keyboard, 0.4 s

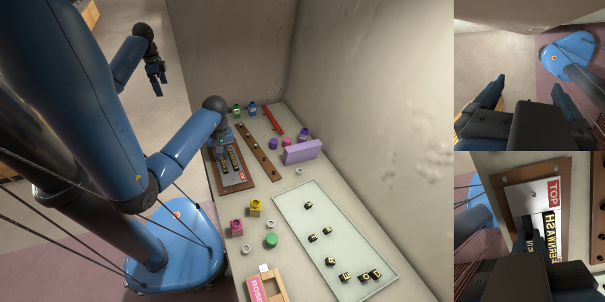R -55 591 495, 0 100 0, 97 0 25, 17. L -325 486 829, 1 100 1, 1 1 -100, 94. Base. Camera 629, -4 75 66, 100 6 0

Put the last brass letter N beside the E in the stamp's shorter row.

R> s1 z15
